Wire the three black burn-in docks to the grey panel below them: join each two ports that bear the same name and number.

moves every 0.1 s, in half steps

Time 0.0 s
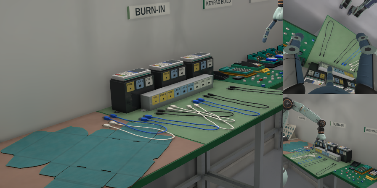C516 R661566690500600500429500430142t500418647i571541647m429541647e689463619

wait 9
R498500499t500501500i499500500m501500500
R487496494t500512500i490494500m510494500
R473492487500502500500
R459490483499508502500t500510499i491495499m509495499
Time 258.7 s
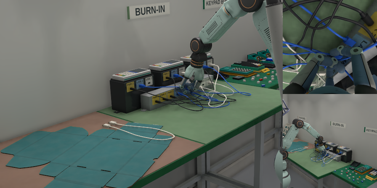C516 R552625687481596519432472568014t500526602i509504630m491504630e608515619

R505436489t500459530i507505504m493506504
R500418482500498500500i504503501m495504502
R484416464499496502500t500486506i501500499m499501500
R468422447i499499499m501499499
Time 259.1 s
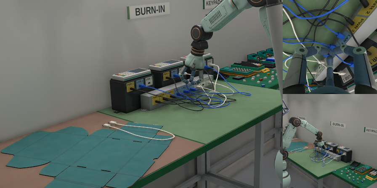C516 R551609683479596519432472567017t500486632i515509633m485509634e614510612

R450446432499498502500
R437470424
R431490421499496502500
R427496417501496503500
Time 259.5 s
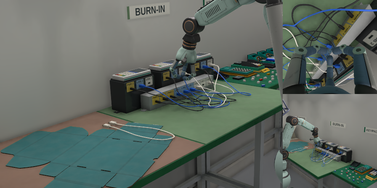C516 R539601667478596519431471566016t500484632i514508633m486508633e615507606

R427500417501496503500
R429500420
R428502417498496504500
R427500417
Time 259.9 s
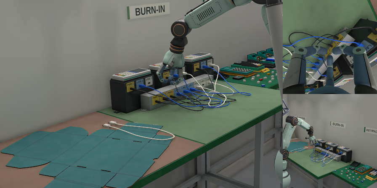C516 R523601649476595519430469564016t500484632i514508633m486508633e610508604

R428500417499496502500
R428502417499496502500
R428500417498496504500
R429500420
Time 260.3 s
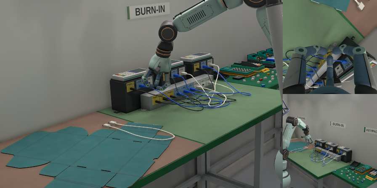C516 R507601631475595519429469563016t500484632i514508633m486508633e602511602

R428500419500496504500
R424502422
R418500435499496502500
R410502451499496502500
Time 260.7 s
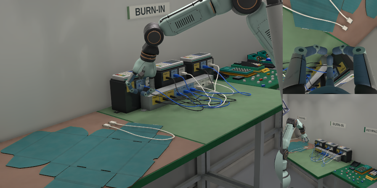C516 R491600615473595518428468561016t500484632i514508633m486508633e590517598

R405508481
R405518513500498504500
R426546525500496504500
R455572521500496504500
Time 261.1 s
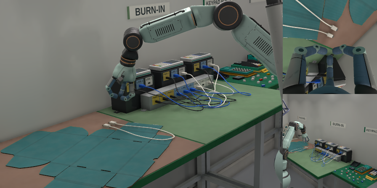C516 R472605615472594517427467560016t500484632i514508633m486508633e574530597

R478576514
R493566506
R499548502
R502532501
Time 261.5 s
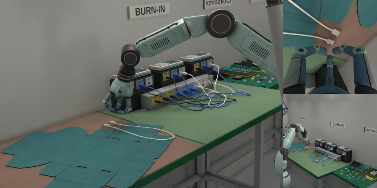C516 R468619617470594517427466559016t500484632i514508633m486508633e569536598

R502516501
hold
hold
R500498500
Rt500506504
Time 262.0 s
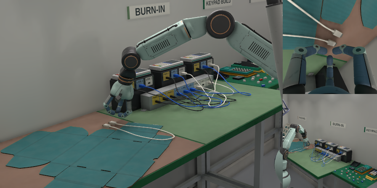C516 R469621617470594517427466559016t500484633i514508633m486508633e569536599

Rt500505505
Rt500512496
Rt500514493
Rt500514492
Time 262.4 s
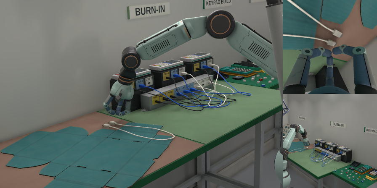C516 R469621617470594517427466559006t500499630i514508633m486508633e569536599

Rt500513491
Rt500512491
Rt500512490
Rt500511489
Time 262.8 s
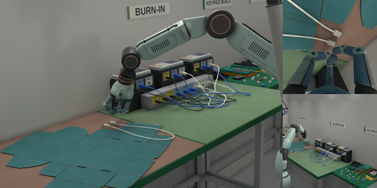C516 R469621617470594517427466559015t500514619i514508633m486508633e569536599

Rt500510489
Rt500509488
Rt500509488
Rt500506490
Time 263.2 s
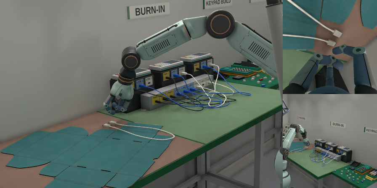C516 R469621617470594517427466559023t500526604i514508633m486508633e569536599

R500502500t500503494
R501508494501498503500
R503516488503498504500
R504520486502500505500t500500501
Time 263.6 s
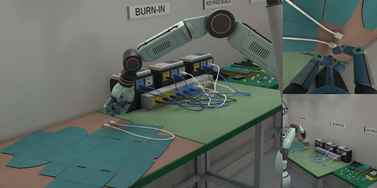C516 R469624615468593518427464558024t500528600i514508633m486508633e569536598

R502524486504500506500
R502526487505500504500
R501524489503500504500t500499498
R500520496
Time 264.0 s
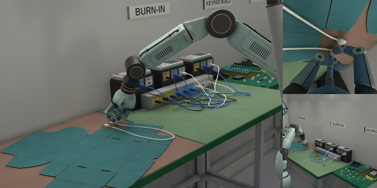C516 R469629613465591520428460557024t500527600i514508633m486508633e569536597

R498516499501500503500t500499498
R497514501t500500499
R497510501
R496506503t500500501
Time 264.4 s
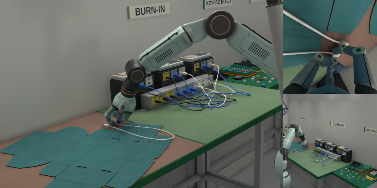C516 R468631613464591521429459557024t500527598i514508633m486508633e568537597

R496504503t500500501
Rt500501502
Rt500501502
Rt500501501
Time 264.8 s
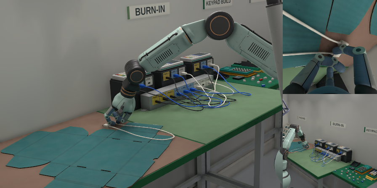C516 R468632613464591521429459557024t500528601i514508633m486508633e568537597

Rt500499498
Rt500499498i495497501m505497501
Rt500499498i494497500m506497500
Ri491495494m508495494
Ri491495493m508495493
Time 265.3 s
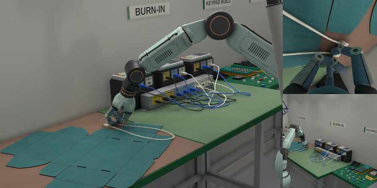C516 R468632613464591521429459557017t500527598i510504632m490504632e568537597

Rt500500501i491496493m509496493
Ri490498493m509498493
Rt500501502i490500493m510500493
Rt500501502
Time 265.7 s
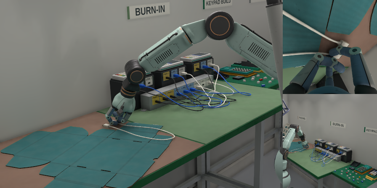C516 R468632613464591521429459557014t500528600i508502630m491502630e568537597

hold
Rt500499498
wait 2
R500484500
R500462500
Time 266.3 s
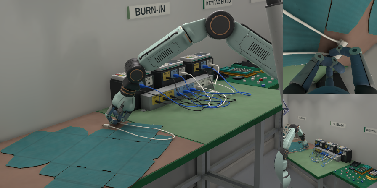C516 R468629613464591521429459557013t500527598i508502630m491503630e568537597

R500434500
R503412499499502497500
R511398496499504497500
R523398493498504499500
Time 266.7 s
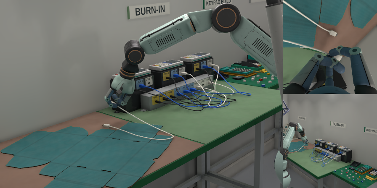C516 R470610613465591521430460559013t500527599i507503629m492503629e573531596

R553418487498504499500
R581448483499506497500
R600474494499506497500
R606494510497504496500
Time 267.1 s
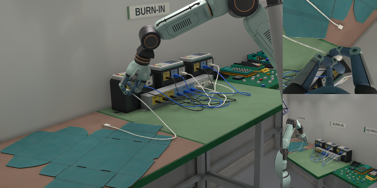C516 R488601611467592521431461562013t500527598i507503629m492503629e588518596

R608500529497504496500
R607500540497506496500
R604500547497506496500
R599502553497504496500
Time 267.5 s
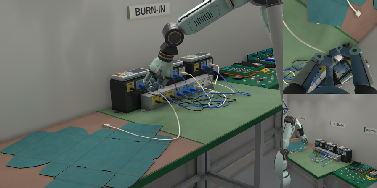C516 R511601619468593520433463565013t500527598i507503629m492503629e607508598

R586504567497504496500
R572504583499506497500
R539506596499506497500
R510510604499506497500
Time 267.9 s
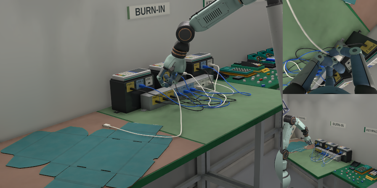C516 R523602638470593520435465568013t500527599i507503629m492503629e616506600

R485514606499504497500
R472514597499504497500
R467514584499504497500
R471516561
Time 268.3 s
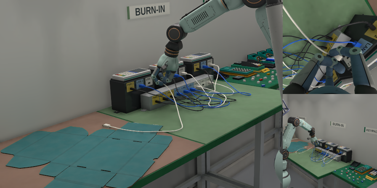C516 R517605657473594519436467570013t500527598i507503629m492503629e605511607

R477514540
R482512525
R490506511
hold
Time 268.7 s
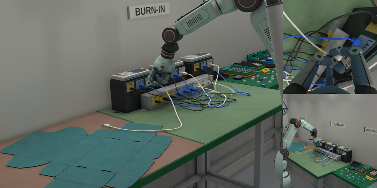C516 R514607662473594519436467570013t500527599i507503629m492503629e600515611

hold
hold
hold
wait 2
R496500503492500498500
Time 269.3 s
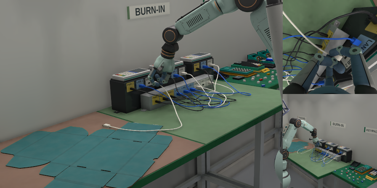C516 R514607662473594519436468570013t500527598i507503629m492503629e601515611

R495500506484498497500
R494500508479496497500
R494500508479494497500
R494500508479494497500
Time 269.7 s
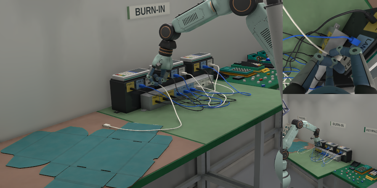C516 R513607663475597504433480572013t500527599i507503629m492503629e597518615

R495500506481496498500
R494500508487498498500
R491500509
R491502509
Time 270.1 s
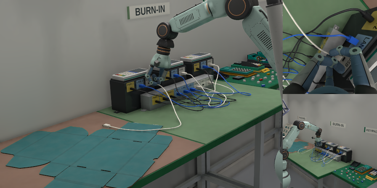C516 R511607665476597496432486572013t500527598i507503629m492503629e594522619

R492500507
R495500506
hold
hold
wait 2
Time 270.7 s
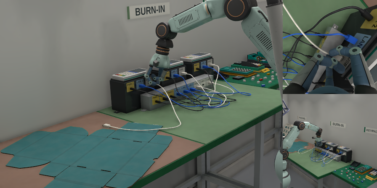C516 R511607666476597496432486572013t500527599i507502629m492502629e593523620

R493500506
R489500508503500499500
R489500510510500498500
R486500511517502497500
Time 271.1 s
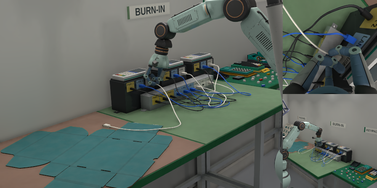C516 R510607666477597499432484571013t500527598i508500628m492500628e592524619

R485500513521502497500
R484500515521502497500m506503498
R483500516521502497500i491506497m505505499
R483502516521502497500t500501501i490506497m506505499
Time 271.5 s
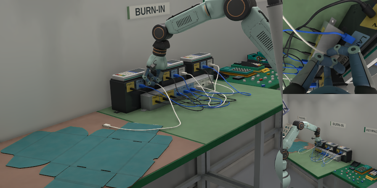C516 R508607668479597514432476570015t500527598i507495626m491495626e591523617

R485502513514502498500t500501502i494504499
R488500512
hold
hold
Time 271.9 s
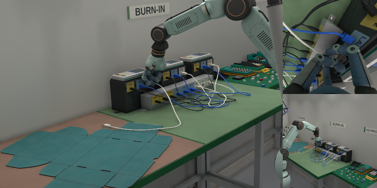C516 R508607669481596520433472569018t500528600i508493625m491492625e591522616

R490502513504500502500
R488504516506500505500
R485502517507500508500
R484502519506500507500
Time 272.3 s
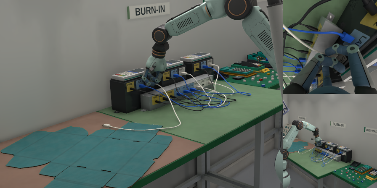C516 R507607669478595523434468568020t500528600i508491624m491490624e592521615

R483502521506498505500
R482502520508498506500
R482500518
R487500514501500503500
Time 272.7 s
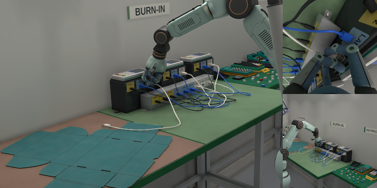C516 R506607671474593527435463566021t500528600i508490624m491490624e593521615

R487500514
hold
hold
R491500509
R495500506
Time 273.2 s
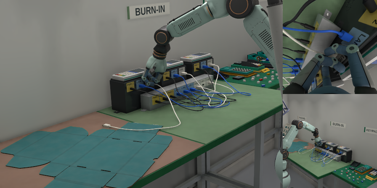C516 R507607671474593527435462566020t500528600i508490624m491490624e593520614

R499500502
R501500498
R504498497
R504498495
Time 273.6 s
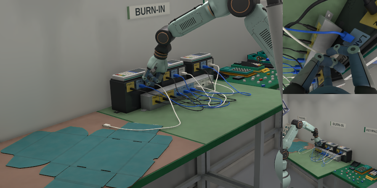C516 R508607669474593527435462566016t500528600i508495627m491495627e595519613

R505498494
R508498493
Rt500499498i493500496m507502497
Rm507500496
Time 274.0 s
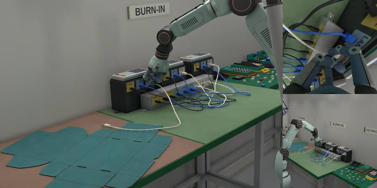C516 R509607668474593527435462566013t500527599i508500629m491500629e596518613

Rm507499495
hold
R502496496t500490514i503505504m498504504
R504484495t500464531i508509504m493508504
R503470488t500461529i509510504m492509504
